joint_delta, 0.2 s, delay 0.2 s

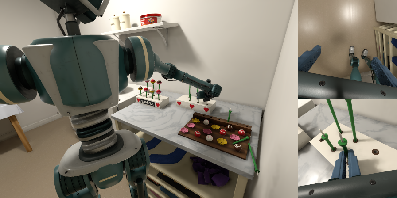R joints 63 44 131 78 -26 -101 -126, 233 -710 103, 83 -18 -53, -22 -98 -1, 7. L joints 83 58 -74 97 -93 100 -142, 473 317 269, 0 0 -100, 0 -100 0, 110. Torso joints 489. Base. Camera -513 -33 508, 87 -32 -38, -38 -92 -8

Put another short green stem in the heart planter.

R485501515486504511496494 L500500500500500500501500 B500500500
